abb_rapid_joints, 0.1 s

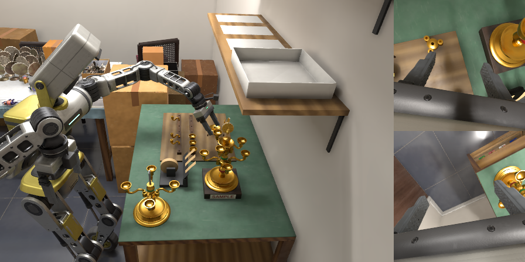R joints 156 73 -115 118 -54 115 -131, 280 -319 348, 0 0 -100, 0 100 0, 110. L joints 97 56 -98 84 -97 54 20, 614 314 174, 57 -12 -82, -20 -98 0, 76. Torso joints 428. Base. Camera 735 -818 966, -14 80 -58, 98 21 5
T_ROB_R: MoveAbsJ [156.0,73.1,-114.7,118.1,-54.3,115.2,-131.0], vmax, fine, tool0;
T_ROB_R: g_MoveTo 110.0;
T_ROB_L: MoveAbsJ [97.3,55.8,-98.4,84.3,-97.2,54.3,20.3], vmax, fine, tool0;
T_ROB_L: g_MoveTo 75.6;
Set_torso [428.2];
Set_base [0.0,0.0,0.0];

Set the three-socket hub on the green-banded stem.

T_ROB_R: MoveAbsJ [156.0,73.1,-114.7,118.0,-54.3,115.2,-131.0], vmax, fine, tool0;
T_ROB_L: MoveAbsJ [91.9,53.0,-96.8,71.6,-91.8,48.6,7.6], vmax, fine, tool0;
